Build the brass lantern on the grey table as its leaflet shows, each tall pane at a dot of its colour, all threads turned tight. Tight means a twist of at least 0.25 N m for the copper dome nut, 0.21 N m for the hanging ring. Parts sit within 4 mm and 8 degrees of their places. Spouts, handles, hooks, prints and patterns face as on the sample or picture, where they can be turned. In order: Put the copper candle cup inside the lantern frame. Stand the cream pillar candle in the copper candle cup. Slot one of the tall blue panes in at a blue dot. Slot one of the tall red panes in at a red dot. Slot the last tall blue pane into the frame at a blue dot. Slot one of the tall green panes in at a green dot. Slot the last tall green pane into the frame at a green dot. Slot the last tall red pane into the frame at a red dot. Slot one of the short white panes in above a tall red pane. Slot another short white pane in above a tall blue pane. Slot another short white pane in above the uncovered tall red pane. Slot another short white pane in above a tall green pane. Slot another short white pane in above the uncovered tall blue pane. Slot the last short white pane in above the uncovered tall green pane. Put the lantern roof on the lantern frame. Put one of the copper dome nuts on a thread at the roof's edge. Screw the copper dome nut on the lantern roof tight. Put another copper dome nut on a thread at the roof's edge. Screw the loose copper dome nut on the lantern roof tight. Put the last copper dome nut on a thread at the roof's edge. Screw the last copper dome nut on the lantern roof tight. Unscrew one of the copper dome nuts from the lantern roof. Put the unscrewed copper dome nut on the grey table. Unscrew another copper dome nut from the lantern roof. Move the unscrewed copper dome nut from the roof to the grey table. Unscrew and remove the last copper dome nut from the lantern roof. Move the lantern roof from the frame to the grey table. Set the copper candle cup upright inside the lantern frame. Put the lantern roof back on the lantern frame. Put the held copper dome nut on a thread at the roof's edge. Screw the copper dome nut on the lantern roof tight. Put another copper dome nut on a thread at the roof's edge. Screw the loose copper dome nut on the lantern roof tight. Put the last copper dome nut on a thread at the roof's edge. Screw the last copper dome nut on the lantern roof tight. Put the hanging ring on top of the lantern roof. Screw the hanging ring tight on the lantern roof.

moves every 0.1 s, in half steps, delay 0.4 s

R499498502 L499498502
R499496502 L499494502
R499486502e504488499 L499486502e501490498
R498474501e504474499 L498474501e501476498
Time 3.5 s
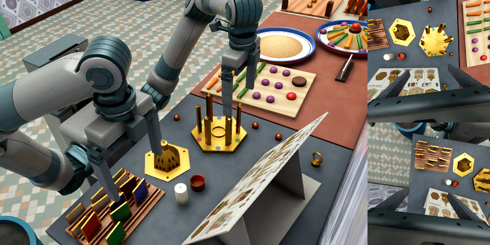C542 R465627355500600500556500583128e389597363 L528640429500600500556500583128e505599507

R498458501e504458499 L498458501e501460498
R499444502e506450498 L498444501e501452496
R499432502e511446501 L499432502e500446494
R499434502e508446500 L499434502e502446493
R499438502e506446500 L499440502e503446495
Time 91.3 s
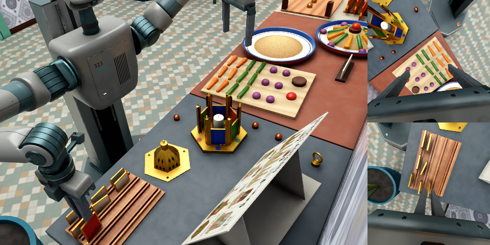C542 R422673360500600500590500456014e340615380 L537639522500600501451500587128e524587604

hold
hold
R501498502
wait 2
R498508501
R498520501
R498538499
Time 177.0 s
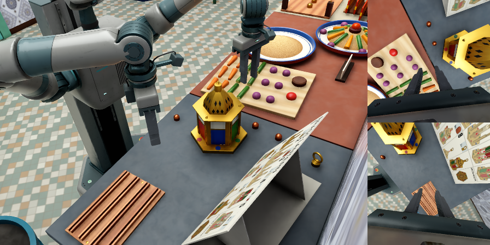C542 R469640396500600500524500403042e384581398 L545662485500600500423500436040e532589569

L505520467500450500500
L506520469500452500500
L504522470500452500500
L504522472499450498500
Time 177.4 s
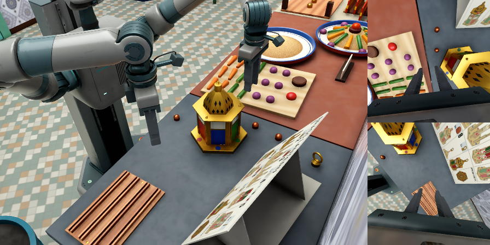C542 R469640396500600500524500403042e384581398 L546666478500600501448501415040e533590561

L503522474499450498500e503514466
L504522476498450499500e509524473
L504522476498452501500e509524473
L504522478500452500500e504516470
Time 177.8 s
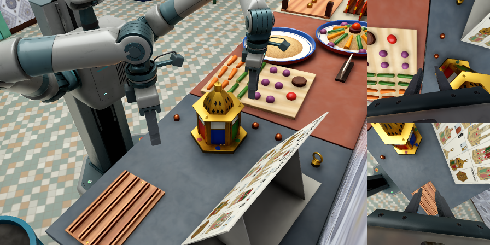C542 R469640396500600500524500403042e384581398 L547670473500600501474501403040e533592555

L502524479500454500500
L503542474500464500500
L503562468
L504570472
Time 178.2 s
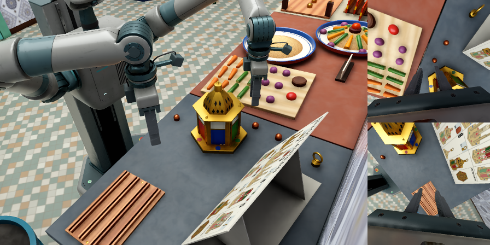C542 R469640396500600500524500403042e384581398 L548674469500600500499500400040e534594552

L503564481e515544471
L502540493e513534486
L499520498
hold
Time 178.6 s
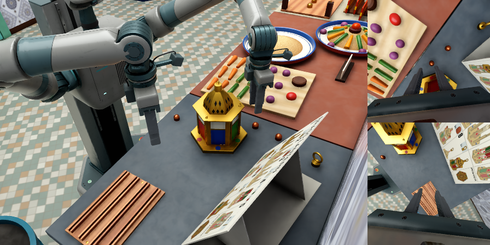C542 R469640396500600500524500403042e384581398 L549680465500600501521501402040e534596547

hold
hold
hold
hold
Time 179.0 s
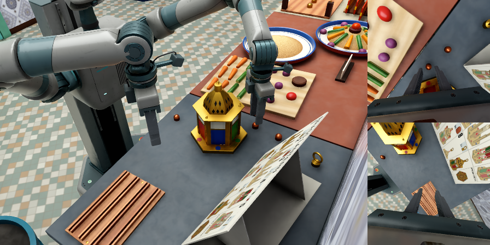C542 R469640396500600500524500403042e384581398 L549689462500600501521501402040e536602544

hold
R499498504 L499498504
hold
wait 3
L500514500
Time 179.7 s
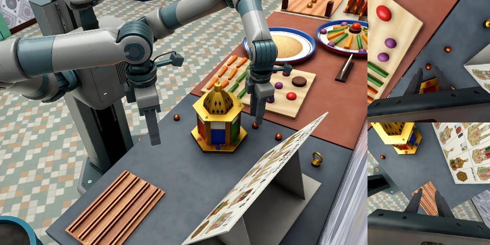C542 R469640396500600500524500403042e384581398 L549689462500600500521500402040e536602544

L501532502499498498500
L501546502
L501546502
L501532502
R498498501 L499516502
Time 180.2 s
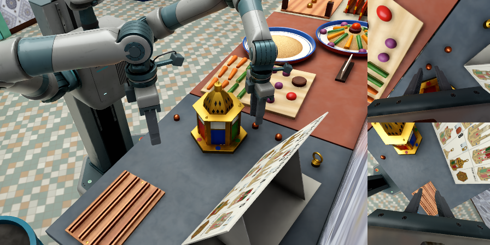C542 R469640396500600500524500403042e384581398 L549689462500600500521500402040e536602544

hold
hold
hold
L500498500500500500460
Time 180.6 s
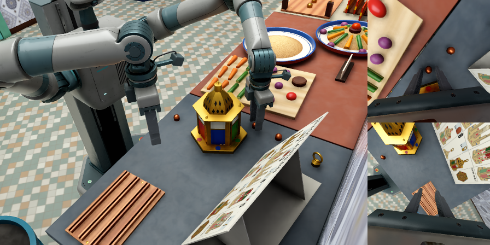C542 R470640396500600500524500403042e384581398 L550697462500600500522500402040e538606543

hold
hold
hold
hold
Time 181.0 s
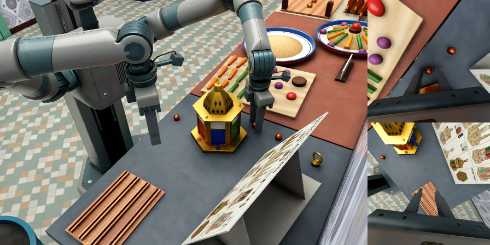C542 R469640396500600500524500403042e384581398 L550697462500600500522500402035e538606543

hold
L499478502
L497454503
R499498502 L494414502
L490384503
L482364503
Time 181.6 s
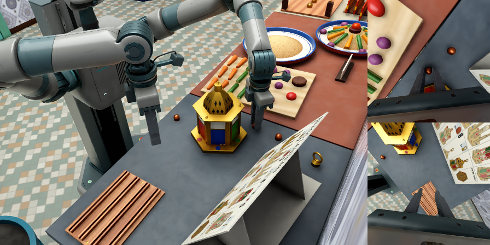C542 R469640396500600500524500403042e384581398 L550697462500600500522500402022e538606543

L474358505500504500500
L461360509500512500500e465438510
L449368510500524500500
L431384513500534500500
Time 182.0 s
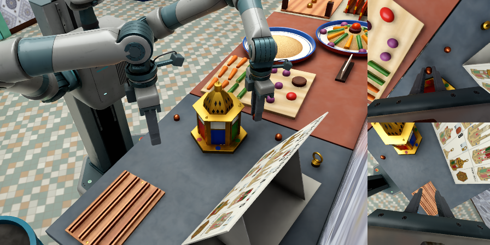C542 R470640396500600500524500403042e384581398 L549684462500600500522500402022e536601545

L417402515500544500500
L404424519501548502500
L398442521501550502500
L396456521501550502500
